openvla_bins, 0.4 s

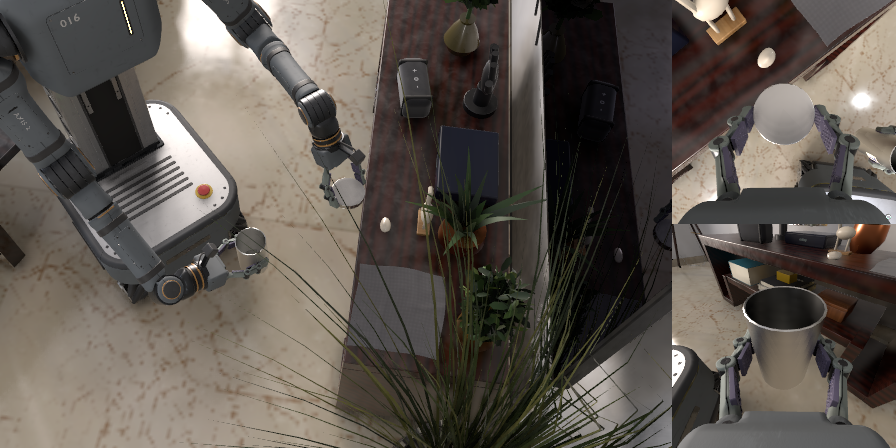R -195 64 1580, 77 -35 53, 59 72 -37, 68. L 26 -77 1539, 28 72 64, -68 62 -39, 77. Camera 1810, 4 -48 -88

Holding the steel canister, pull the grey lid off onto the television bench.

128 128 128 128 128 128 132 158 120 144 130 98 76 142
